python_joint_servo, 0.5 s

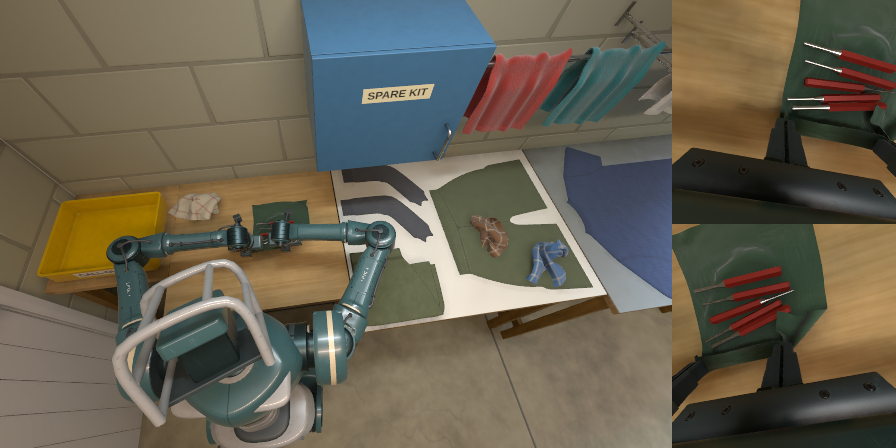R joints 95 33 -100 115 -105 80 -97, 443 -88 58, 28 1 -96, 1 -100 0, 2. L joints 89 25 -95 110 72 -85 87, 439 47 48, 27 1 -96, 1 -100 -1, 2. Torso joints 322. Base. Camera -56 -201 1080, 49 -6 -87, -9 -100 2
right.servo_j([1.662, 0.572, -1.739, 1.999, -1.830, 1.389, -1.687])
right.gripper.move(0.002)
left.servo_j([1.558, 0.433, -1.652, 1.925, 1.253, -1.489, 1.525])
left.gripper.move(0.002)
torso.move(0.322)
base.move(0.000, 0.000, 0.000)

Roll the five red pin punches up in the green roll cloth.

right.servo_j([1.604, 0.582, -1.831, 2.183, -2.120, 1.384, -1.453])
right.gripper.move(0.000)
left.servo_j([1.513, 0.435, -1.739, 2.086, 1.012, -1.493, 1.727])
left.gripper.move(0.001)
